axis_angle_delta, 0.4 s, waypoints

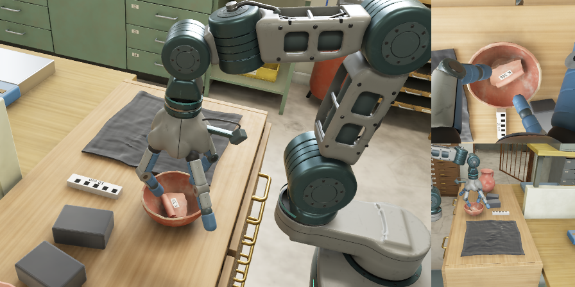R 467 67 82, 1 0 -100, 72 70 1, 52, tips 0 -36 157, 124 0 139, 0 36 158, -124 0 138. Camera 312 588 578, 14 -79 -59, -96 -25 11

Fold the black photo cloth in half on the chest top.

position: 3.3 -1.6 3.8; rotation: -0.01 0.02 -1.00 14.6; gripper: 2.8; thumb: 0.0 1.3 0.0; index: 0.0 0.0 0.0; middle: 0.0 -1.3 0.0; ring: -0.1 0.0 0.0
